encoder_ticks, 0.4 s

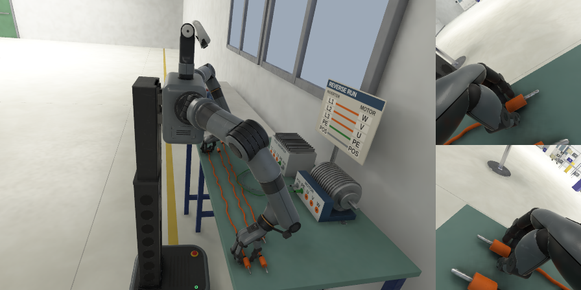R joints 69 84 -124 91 -77 69 11, 276 -462 17, -1 -12 -99, -100 -5 1, 28, tips 17 25 124, 26 69 124, 6 69 124, -13 40 67. L joints 56 88 -111 107 -83 68 30, 213 382 17, -2 12 -99, 99 10 -1, 27, tips 17 -26 124, 26 -69 124, 6 -69 124, -13 -40 67. Torso joints 787. Base. Camera 27 -1107 784, 15 89 -43, 99 -12 9
2829,3002,640,3086,1168,2833,2175,28,17,25,124,26,69,124,6,69,124,-13,40,67,2685,3051,788,3260,1104,2817,2393,27,17,-26,124,26,-69,124,6,-69,124,-13,-40,67,787,0,0,2048

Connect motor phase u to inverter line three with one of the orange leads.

2828,3000,641,3083,1169,2831,2175,15,17,32,124,25,64,124,6,63,125,-13,40,66,2685,3049,788,3259,1104,2817,2394,14,17,-33,124,25,-64,124,6,-61,125,-13,-40,67,787,0,0,2048
